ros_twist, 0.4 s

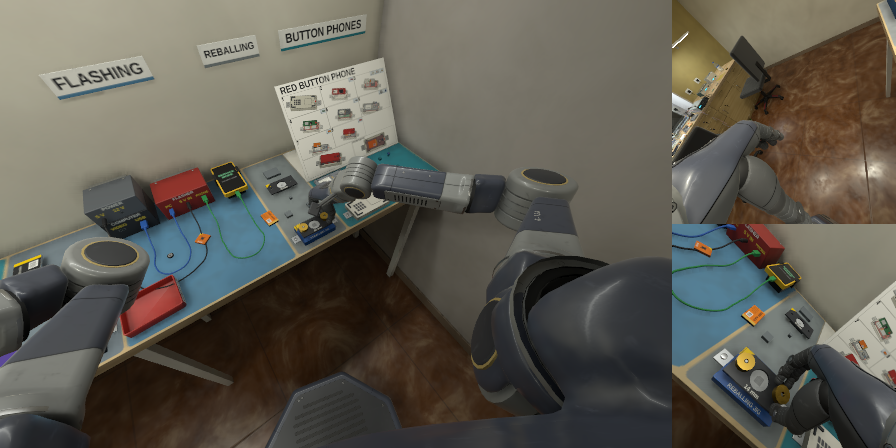R 554 -141 44, 1 -4 -100, 91 41 -1, 24, tips 15 25 124, 24 64 125, 6 66 125, -10 43 56, -22 42 51. L 114 465 252, 2 1 -100, 77 -64 1, 96, tips 15 12 123, 21 -106 124, 4 -106 125, -13 -107 122, -28 -104 102. Base. Head -19 52. Camera 105 -24 591, 59 -20 -79, -32 -95 0

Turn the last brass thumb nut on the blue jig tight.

right_twist: {linear: {x: 0.017, y: -0.033, z: 0.003}, angular: {x: 0.05, y: 0.01, z: 0.00}}
right_gripper: {position: 0.028}
right_thumb: {thumb_x: 0.000, thumb_y: 0.000, thumb_z: 0.000}
right_index: {index_x: 0.000, index_y: 0.005, index_z: 0.000}
right_middle: {middle_x: 0.001, middle_y: 0.004, middle_z: 0.000}
right_ring: {ring_x: 0.001, ring_y: -0.005, ring_z: 0.020}
right_little: {little_x: 0.000, little_y: -0.005, little_z: 0.014}
left_twist: {linear: {x: 0.000, y: 0.000, z: 0.000}, angular: {x: 0.00, y: 0.00, z: 0.00}}
left_gripper: {position: 0.096}
left_thumb: {thumb_x: 0.000, thumb_y: 0.000, thumb_z: 0.000}
left_index: {index_x: 0.000, index_y: 0.000, index_z: 0.000}
left_middle: {middle_x: 0.000, middle_y: 0.000, middle_z: 0.000}
left_ring: {ring_x: 0.000, ring_y: 0.000, ring_z: 0.000}
left_little: {little_x: 0.000, little_y: 0.000, little_z: 0.000}
cmd_vel: {linear: {x: 0.000, y: 0.000}, angular: {z: 0.000}}
head: {pan: 0.00, tilt: 0.00}
